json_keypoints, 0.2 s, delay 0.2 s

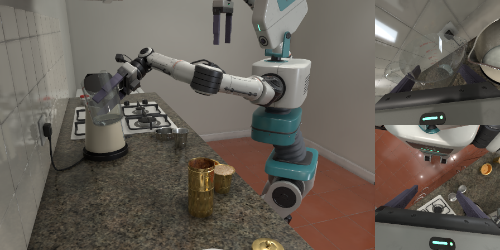R 300 55 431, 0 0 -100, 0 100 0, 128. L 513 618 238, 24 80 -55, 50 -59 -63, 115. Camera -182 1325 492, 43 -84 -32, -89 -46 0
{"right": {"points": [300.0, 55.2, 550.7, 300.0, -18.8, 430.7, 300.0, 129.2, 430.7]}, "left": {"points": [484.3, 522.8, 304.3, 547.3, 578.4, 195.3, 479.3, 658.3, 280.2]}}

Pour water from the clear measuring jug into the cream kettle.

{"right": {"points": [299.9, 54.9, 550.7, 299.9, -19.0, 430.7, 299.9, 129.0, 430.8]}, "left": {"points": [463.0, 551.0, 285.5, 529.1, 614.2, 185.8, 439.0, 677.7, 244.6]}}
